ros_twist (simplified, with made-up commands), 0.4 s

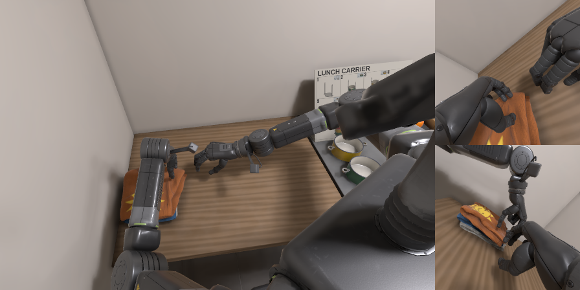R 524 -10 87, 31 42 -85, 51 68 53, 35, tips 15 22 124, 24 72 125, 6 72 125, -10 40 66, -21 39 59. L 590 85 87, -4 2 -100, -89 45 5, 34, tips 13 -22 123, 25 -72 127, 6 -71 126, -10 -40 66, -22 -39 60. Base. Camera 10 270 764, 60 -40 -69, -58 -81 -4

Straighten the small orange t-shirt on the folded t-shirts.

right_twist: {linear: {x: 0.000, y: 0.000, z: 0.000}, angular: {x: 0.00, y: 0.00, z: 0.00}}
right_gripper: {position: 0.036}
right_thumb: {thumb_x: 0.000, thumb_y: 0.000, thumb_z: 0.000}
right_index: {index_x: 0.000, index_y: 0.000, index_z: 0.000}
right_middle: {middle_x: 0.000, middle_y: 0.000, middle_z: 0.000}
right_ring: {ring_x: 0.000, ring_y: 0.000, ring_z: 0.000}
right_little: {little_x: 0.000, little_y: 0.000, little_z: 0.000}
left_twist: {linear: {x: 0.001, y: 0.001, z: -0.011}, angular: {x: 0.00, y: 0.00, z: 0.00}}
left_gripper: {position: 0.033}
left_thumb: {thumb_x: 0.005, thumb_y: -0.004, thumb_z: 0.005}
left_index: {index_x: -0.005, index_y: 0.004, index_z: -0.002}
left_middle: {middle_x: 0.000, middle_y: 0.000, middle_z: 0.000}
left_ring: {ring_x: 0.000, ring_y: 0.000, ring_z: 0.000}
left_little: {little_x: 0.000, little_y: 0.000, little_z: 0.000}
cmd_vel: {linear: {x: 0.000, y: 0.000}, angular: {z: 0.000}}
